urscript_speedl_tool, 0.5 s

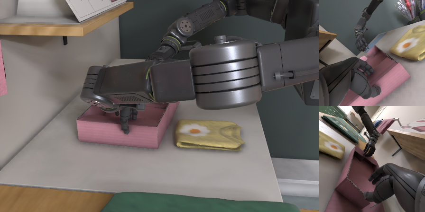R -5 349 1088, -18 95 -25, -54 -31 -78, 28, tips 12 19 105, 18 60 106, 3 60 106, -11 60 102, -23 62 91. L -77 374 831, 5 96 28, -20 28 -94, 42, tips 13 -16 104, 18 -70 105, 3 -72 105, -11 -65 102, -24 -64 92. Base. Camera 429, 0 37 93, 100 1 0

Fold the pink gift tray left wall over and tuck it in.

speedl(in_tool([0.000, -0.027, 0.058, 0.00, 0.00, -0.01]), a=5) # right
rq_move(165) # right
set_thumb([0.000, 0.000, 0.000]) # right
set_index([0.000, 0.000, 0.000]) # right
set_middle([0.000, 0.000, 0.000]) # right
set_ring([0.000, 0.000, 0.000]) # right
set_little([0.000, 0.000, 0.000]) # right
speedl(in_tool([0.000, 0.000, 0.000, 0.00, 0.00, 0.00]), a=5) # left
rq_move(170) # left
set_thumb([0.000, 0.000, 0.000]) # left
set_index([0.000, 0.000, 0.000]) # left
set_middle([0.000, 0.000, 0.000]) # left
set_ring([0.000, 0.000, 0.000]) # left
set_little([0.000, 0.000, 0.000]) # left
set_base([0.000, 0.000, 0.000])
